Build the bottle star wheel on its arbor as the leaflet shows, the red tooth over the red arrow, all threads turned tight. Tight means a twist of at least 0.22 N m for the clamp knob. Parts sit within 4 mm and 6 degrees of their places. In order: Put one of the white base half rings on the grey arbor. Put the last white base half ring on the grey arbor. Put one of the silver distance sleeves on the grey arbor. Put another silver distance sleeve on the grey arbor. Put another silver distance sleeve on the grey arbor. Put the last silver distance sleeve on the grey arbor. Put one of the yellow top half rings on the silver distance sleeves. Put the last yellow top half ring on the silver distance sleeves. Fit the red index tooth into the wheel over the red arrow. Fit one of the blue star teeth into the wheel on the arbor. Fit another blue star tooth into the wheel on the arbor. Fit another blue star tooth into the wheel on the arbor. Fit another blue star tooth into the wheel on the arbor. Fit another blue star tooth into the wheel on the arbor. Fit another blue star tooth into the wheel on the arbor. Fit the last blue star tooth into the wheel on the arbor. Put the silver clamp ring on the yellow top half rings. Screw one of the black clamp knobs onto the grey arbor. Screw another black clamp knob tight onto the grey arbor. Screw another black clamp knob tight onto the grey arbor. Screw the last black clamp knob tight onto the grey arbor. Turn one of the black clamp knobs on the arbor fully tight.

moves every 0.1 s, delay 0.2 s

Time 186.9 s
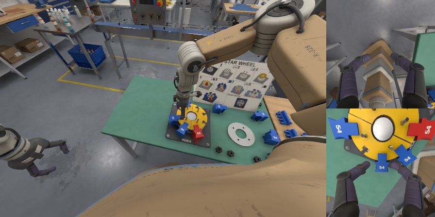C556 R523623330502600502514501401050t500466646i500533646e565527324 L396620267500600500528500596047t500532646i500468646e364530230 E483554

R561499519500508500500
R559502519500508500500
R560506519500509500500e537504485
R559512519500508500500e531509486
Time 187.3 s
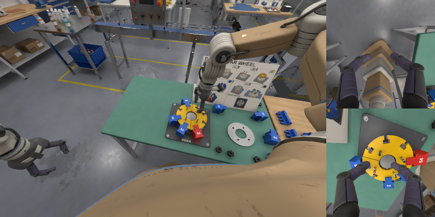C556 R547622339501600500502500400050t500466646i500533646e588527320 L396619267500600500528500596047t500532646i500468646e363530230 E483554

R558516519501508500500e526516487
R556519518501508500500e521517489
R551519516501507500500e514516492
R542516513501505500500e510515495
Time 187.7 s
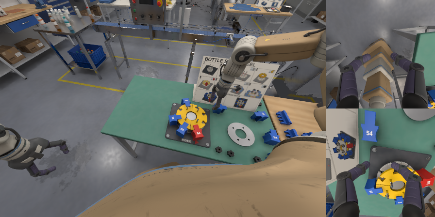C556 R572628348500600500489500401050t500466646i500533646e603531314 L396619267500600500528500596047t500532646i500468646e363530230 E483554

R528510508501504499500e505514498
R515504504e501507500
hold
R499498500
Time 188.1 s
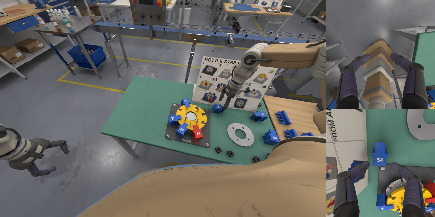C556 R588635353500600500482500402050t500466646i500533646e608538311 L396620267500600500528500596047t500532646i500468646e363530230 E483554

R499499499500500500500
hold
hold
hold
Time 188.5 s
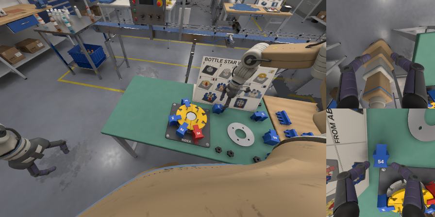C556 R589635353500600500482500402050t500466646i500533646e609538311 L396620267500600500528500596047t500532646i500468646e363530230 E483554

hold
R499498498
R498498498
R498498499
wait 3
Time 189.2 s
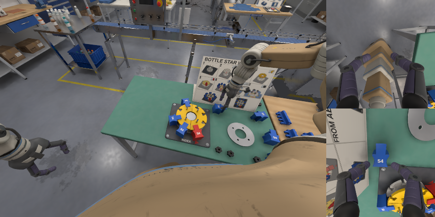C556 R588635353500600500482500402050t500466646i500533646e608538311 L396620267500600500528500596047t500532646i500468646e363530230 E483554

R500506498
R500514498
R499515499
R500514499
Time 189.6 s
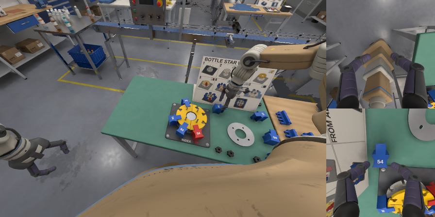C556 R588638353500600500482500402050t500466646i500533646e608538311 L396620267500600500528500596047t500532646i500468646e363530230 E483554

R500512499
R500510499t500505500i500495500
R500507498t500511500i500489500
R500503499t500502500i500497500
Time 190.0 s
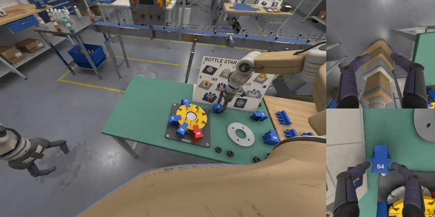C556 R588644353500600500482500402050t500467646i500533646e606542312 L396620267500600500528500596047t500532646i500468646e363530230 E483554

Rt500510498i500485497
Rt500516494i500474490
Rt500516495i500477492
Rt500514496i500480494
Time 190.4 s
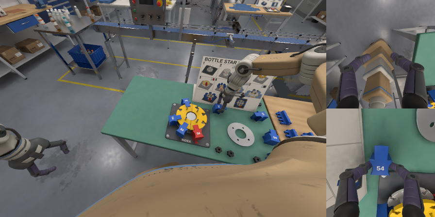C556 R588646353500600500482500402034t500474645i500525646e606543313 L396620267500600500528500596047t500532646i500468646e363530230 E483554

hold
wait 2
R500490498
R500481498
R498477499
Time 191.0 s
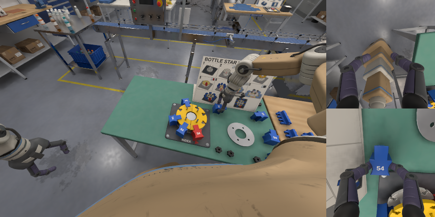C556 R588646353500600500482500402033t500475645i500524646e606543313 L396620267500600500528500596047t500532646i500468646e363530230 E483554

R495476499500501500500
R485475498500503500500t500516495i500476491
R474474497500504500500t500519494i500473489
R462472496499506500500t500521492i500469486
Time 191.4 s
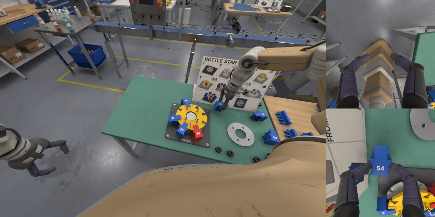C556 R586636353500600500480500402033t500475645i500524646e608538311 L396620267500600500528500596047t500532646i500468646e363530230 E483554

R453468495499508500500t500523491i500466484e479483513
R449467494500508500500t500524490i500464483e475482514
R449468494500509500500e468479515
R446473494499509500500e461478516
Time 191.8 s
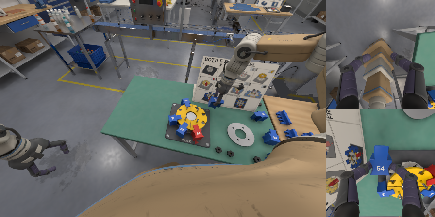C556 R572626352500600500472500404032t500475645i500524646e603533314 L396620267500600500528500596047t500532646i500468646e363530230 E483554

R444479494499509500500e457481515
R442486494500510500500e454489514
R443492494500510501500e453496512
R441497494500510501500
